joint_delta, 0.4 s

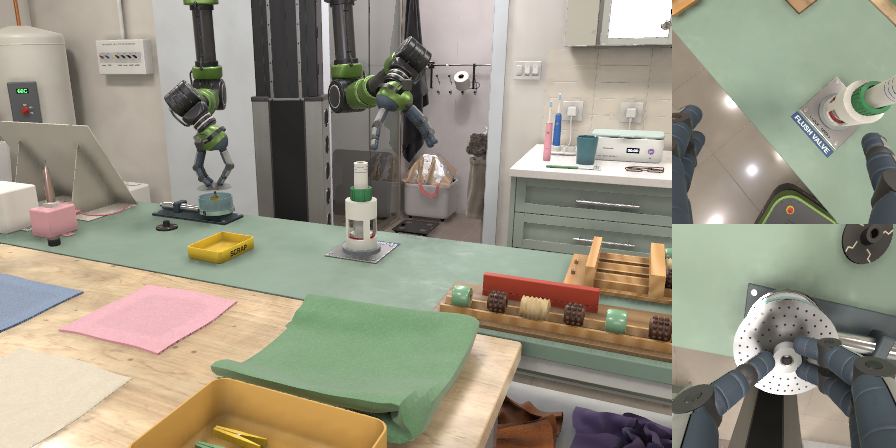R joints -10 -11 110 40 -91 103, 382 -94 112, 0 0 -100, 3 -100 0, 15, tips 0 -16 145, 12 16 146, -12 16 146. L joints 39 -2 117 45 -94 80, 486 433 239, 44 23 -87, 47 -88 0, 126, tips 0 75 145, 12 -74 147, -12 -74 147. Torso joints 812. Base. Camera 1931 543 465, -94 -18 -28, -18 98 -2

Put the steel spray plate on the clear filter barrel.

R500500482500514488485t500507498i500494498m500494498 B500500500
